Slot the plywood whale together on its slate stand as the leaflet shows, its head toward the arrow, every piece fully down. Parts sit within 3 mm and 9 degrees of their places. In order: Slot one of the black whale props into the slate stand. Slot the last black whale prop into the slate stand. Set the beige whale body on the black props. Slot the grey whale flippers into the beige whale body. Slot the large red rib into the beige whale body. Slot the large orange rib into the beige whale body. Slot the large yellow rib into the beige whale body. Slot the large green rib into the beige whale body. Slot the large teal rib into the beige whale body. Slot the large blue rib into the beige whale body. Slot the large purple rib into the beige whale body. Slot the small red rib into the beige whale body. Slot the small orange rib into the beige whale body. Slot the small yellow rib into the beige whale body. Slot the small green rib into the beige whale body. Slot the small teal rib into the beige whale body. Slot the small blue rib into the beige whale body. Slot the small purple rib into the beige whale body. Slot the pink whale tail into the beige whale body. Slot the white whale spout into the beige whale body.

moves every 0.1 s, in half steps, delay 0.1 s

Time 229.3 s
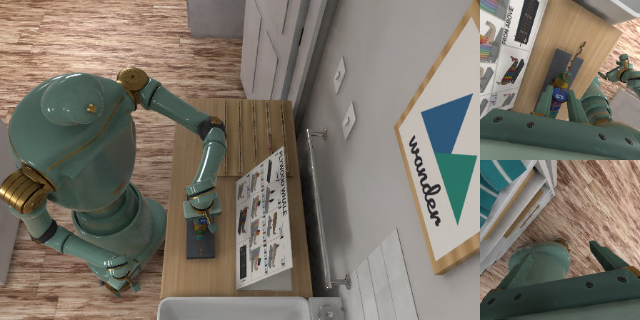C558 R413902356501600500449500414110e345842382 L485809378500600500402500481028e487777447

L496536478
L500524493498502499500
L500512500
hold
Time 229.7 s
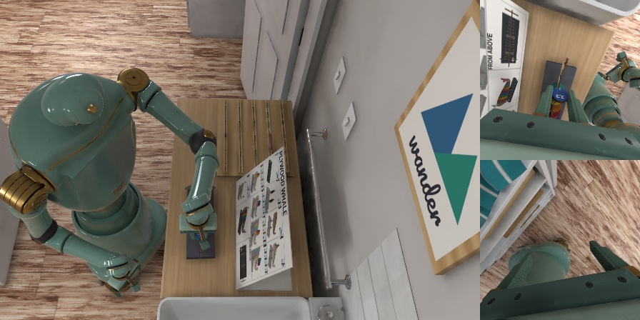C558 R413902356501600500449500414110e345842382 L483816371500600500400500492028e482783440

hold
hold
hold
L500512500500500497500
L500526500499500494500
